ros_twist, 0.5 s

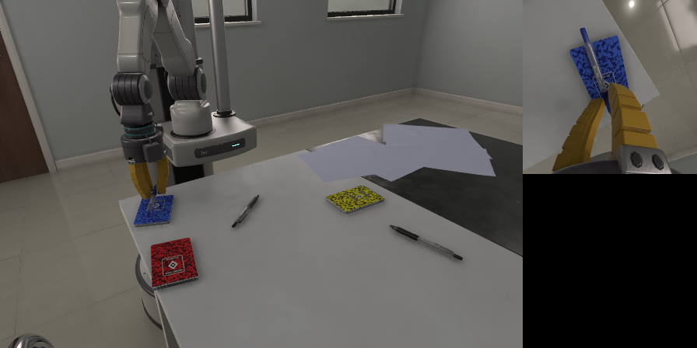R 379 -226 789, 0 0 -100, -39 -92 0, 17. Camera 1113 -353 1173, -77 45 -44, 52 85 -3

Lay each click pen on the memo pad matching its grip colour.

twist: {linear: {x: 0.000, y: 0.000, z: -0.043}, angular: {x: 0.00, y: 0.00, z: 0.00}}
gripper: {position: 0.012}
